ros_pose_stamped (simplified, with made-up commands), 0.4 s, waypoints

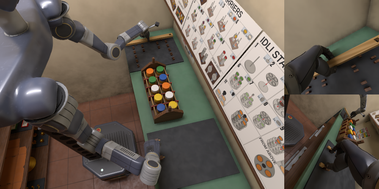R 355 -288 67, 25 -1 -97, 2 100 0, 23, tips 15 20 124, 15 73 125, 6 44 74, -10 40 66, -21 39 60. L 534 564 35, 21 -1 -98, -1 -100 0, 27, tips 15 -26 124, 23 -68 125, 6 -68 125, -10 -40 64, -21 -40 58. Base. Camera 308 -485 944, 6 52 -85, 97 -22 -6
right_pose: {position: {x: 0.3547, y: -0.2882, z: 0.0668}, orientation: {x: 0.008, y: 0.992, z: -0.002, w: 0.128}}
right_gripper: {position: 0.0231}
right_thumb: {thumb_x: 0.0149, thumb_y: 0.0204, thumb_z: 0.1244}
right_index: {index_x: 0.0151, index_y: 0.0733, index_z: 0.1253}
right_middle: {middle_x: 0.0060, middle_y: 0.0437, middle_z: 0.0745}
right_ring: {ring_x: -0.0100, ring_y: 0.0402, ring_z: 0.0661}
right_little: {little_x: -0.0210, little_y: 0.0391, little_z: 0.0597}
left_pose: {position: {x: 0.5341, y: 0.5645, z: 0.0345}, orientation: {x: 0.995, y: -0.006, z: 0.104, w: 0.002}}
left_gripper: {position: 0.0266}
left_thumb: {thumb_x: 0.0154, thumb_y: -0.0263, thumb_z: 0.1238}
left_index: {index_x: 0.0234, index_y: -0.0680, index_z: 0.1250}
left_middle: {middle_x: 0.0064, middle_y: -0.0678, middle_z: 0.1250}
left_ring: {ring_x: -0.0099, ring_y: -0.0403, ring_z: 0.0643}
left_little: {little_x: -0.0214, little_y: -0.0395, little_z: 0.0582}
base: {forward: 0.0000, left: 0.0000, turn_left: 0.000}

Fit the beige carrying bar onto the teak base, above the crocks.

right_pose: {position: {x: 0.3546, y: -0.2883, z: 0.0669}, orientation: {x: 0.008, y: 0.992, z: -0.002, w: 0.128}}
right_gripper: {position: 0.0169}
right_thumb: {thumb_x: 0.0149, thumb_y: 0.0244, thumb_z: 0.1239}
right_index: {index_x: 0.0151, index_y: 0.0698, index_z: 0.1248}
right_middle: {middle_x: 0.0060, middle_y: 0.0437, middle_z: 0.0735}
right_ring: {ring_x: -0.0100, ring_y: 0.0402, ring_z: 0.0651}
right_little: {little_x: -0.0204, little_y: 0.0388, little_z: 0.0596}
left_pose: {position: {x: 0.5340, y: 0.5648, z: 0.0574}, orientation: {x: 0.995, y: -0.006, z: 0.104, w: 0.002}}
left_gripper: {position: 0.0108}
left_thumb: {thumb_x: 0.0163, thumb_y: -0.0380, thumb_z: 0.1206}
left_index: {index_x: 0.0230, index_y: -0.0625, index_z: 0.1240}
left_middle: {middle_x: 0.0065, middle_y: -0.0607, middle_z: 0.1228}
left_ring: {ring_x: -0.0098, ring_y: -0.0402, ring_z: 0.0603}
left_little: {little_x: -0.0209, little_y: -0.0395, little_z: 0.0544}
base: {forward: 0.0001, left: 0.0000, turn_left: 0.000}
